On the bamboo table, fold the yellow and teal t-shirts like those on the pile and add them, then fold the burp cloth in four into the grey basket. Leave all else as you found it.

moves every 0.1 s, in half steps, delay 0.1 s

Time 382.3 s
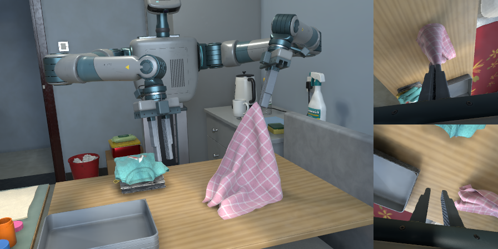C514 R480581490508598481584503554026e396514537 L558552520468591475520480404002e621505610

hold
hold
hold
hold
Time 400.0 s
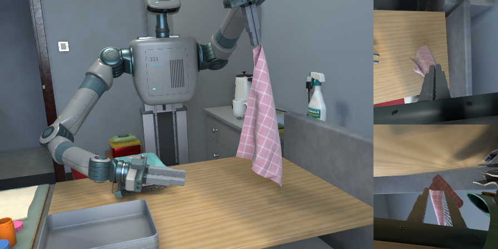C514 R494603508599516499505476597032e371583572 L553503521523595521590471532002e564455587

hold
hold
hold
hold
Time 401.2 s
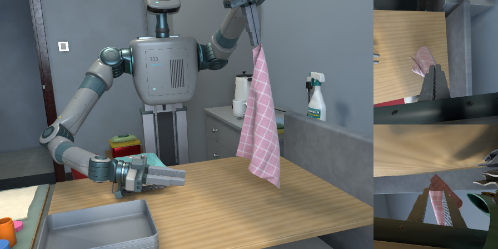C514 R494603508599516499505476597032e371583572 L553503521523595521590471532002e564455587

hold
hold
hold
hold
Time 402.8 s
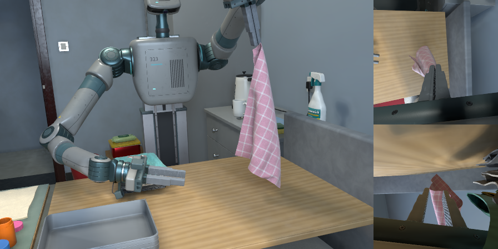C514 R494603508599516499505476597032e371583572 L553503521523595521590471532002e564455587

hold
hold
hold
hold
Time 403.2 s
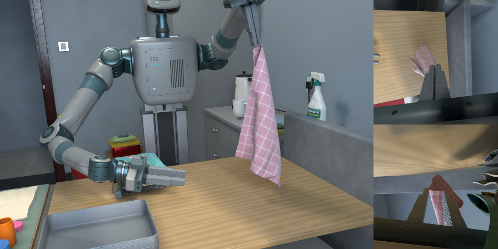C514 R494603508599516499505476597032e371583572 L553503521523595521590471532002e564455587

hold
hold
hold
hold
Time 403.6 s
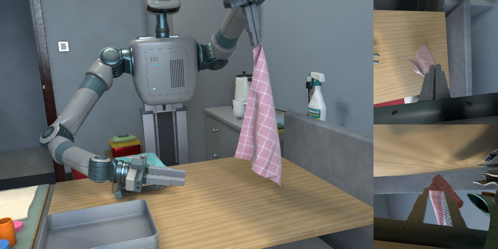C514 R494603508599516499505476597032e371583572 L553503521523595521590471532002e564455587

hold
R502496494
R503490486499500497503
R504478478
R505466474
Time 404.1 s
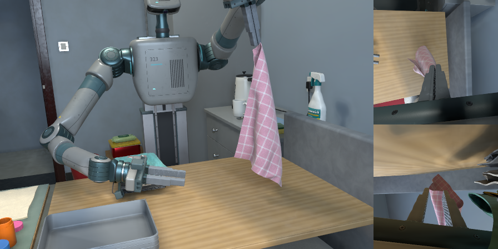C514 R494603507599516499505476597035e371583572 L553503521523595521590471532002e564455587

R504454478
R502446484
R501444492e493470478
R501442496
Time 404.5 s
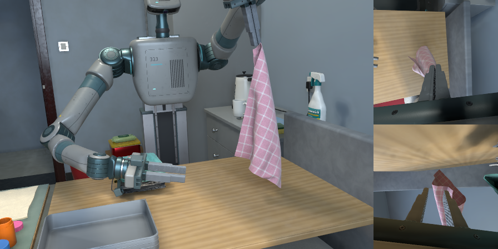C514 R495598504599515499505476597035e373580569 L553503521523595522590471532002e564455587

R504442501
R507442505
R511442506
R512444508
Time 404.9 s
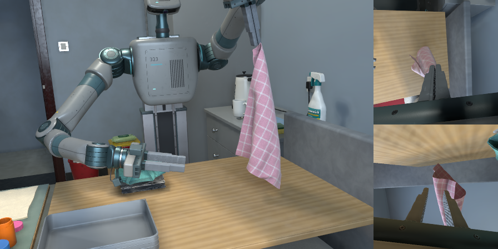C514 R495589503599515499505476597035e370576566 L553503521523595522590471532002e564455587

R513450507
R511462506
R509476505
hold
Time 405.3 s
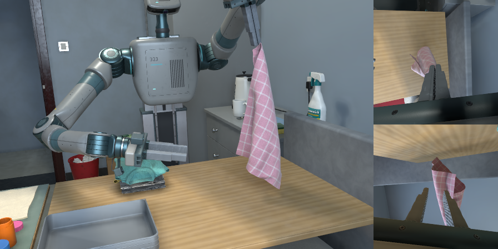C514 R497581503599515499505476597035e369572564 L553503521523595522590471532002e564455587

hold
hold
hold
hold
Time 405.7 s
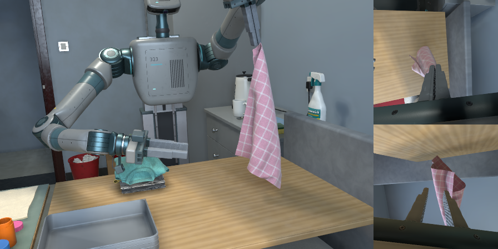C514 R497579504599515499505476597035e369572564 L553503521523595522590471532002e564455587

hold
R503496503
hold
hold
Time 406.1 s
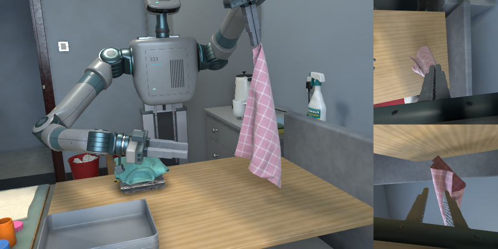C514 R497579504599515499505476597035e370572564 L553503521523595522590471532002e564455587

R501498503
hold
hold
hold
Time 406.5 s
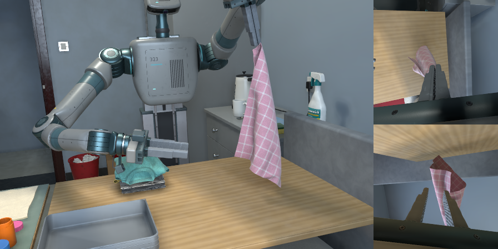C514 R498579504599515499505476597035e370572564 L553503521523595522590471532002e564455587

hold
R511496512495502502500
R524492521489504507497e496484492
R542490536480506510500e495472485
R558490546474508514500
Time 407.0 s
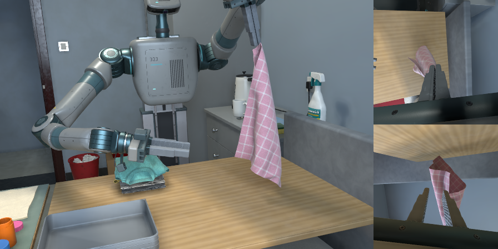C514 R500579505599517497506479598032e369571564 L553503521523595522590471532002e564455587

R571492551469508515500
R574496550469510516500
R566498542477510511500
R556502535485510507500
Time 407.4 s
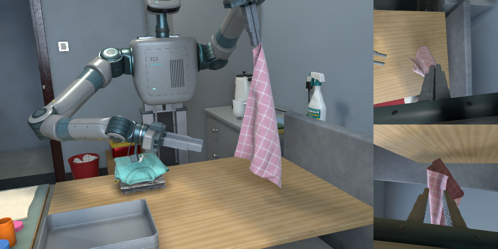C514 R510578512596524489512496599032e369563559 L553503521523595522590471532002e564455587

R548506532493510502500e529486478
R551510531497510501500e540542501
R558524533499514502500e556600526
R562530528501516503500e569622539
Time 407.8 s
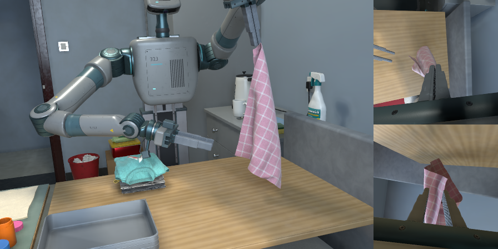C514 R518580517595525483518500598032e372559555 L553503521523595522590471532002e564455587

R555532519499518502500e568610541
R541526510500514500500e554582534
R523516506
hold
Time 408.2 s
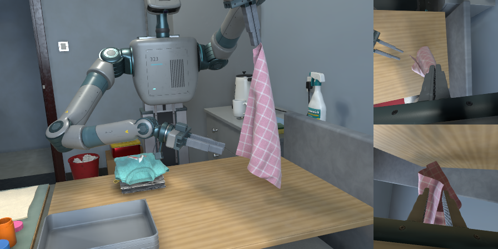C514 R527585520593526476525500597032e382576560 L554503521523595521590471532002e564455587

hold
hold
hold
hold
hold
